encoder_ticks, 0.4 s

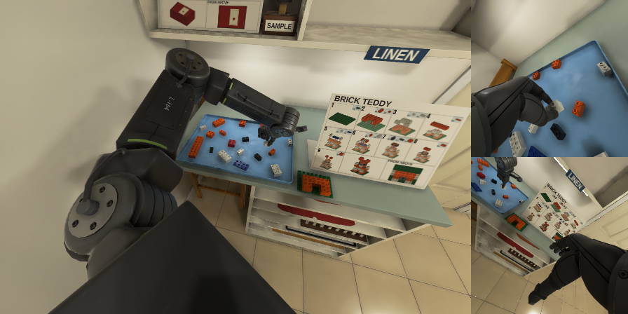R joints 4 98 29 142 101 -72 35, 351 -241 295, 0 0 -100, 92 39 0, 81, tips 13 -10 103, 18 89 104, 3 90 105, -11 90 102, -24 88 86. L joints 107 42 -126 101 63 -80 121, 556 281 83, 0 0 -100, -55 -84 0, 1, tips 12 -31 104, 13 -53 105, 5 -37 56, -8 -34 51, -18 -33 46. Torso joints 633. Base. Head 43 49. Camera 110 53 540, 48 45 -75, 68 -73 0
2099,3166,2374,3660,3193,1229,2449,81,13,-10,103,18,89,104,3,90,105,-11,90,102,-24,88,86,3262,2526,610,3195,2765,1140,3425,1,12,-31,104,13,-53,105,5,-37,56,-8,-34,51,-18,-33,46,633,0,0,2048,2536,2601

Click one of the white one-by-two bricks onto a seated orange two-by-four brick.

2099,3165,2373,3661,3193,1228,2449,81,13,-10,103,18,89,104,3,90,105,-11,90,102,-24,88,86,3242,2428,662,3280,2730,1134,3418,0,17,-59,89,19,-24,90,5,-37,54,-8,-34,49,-17,-33,45,633,0,0,2048,2535,2602
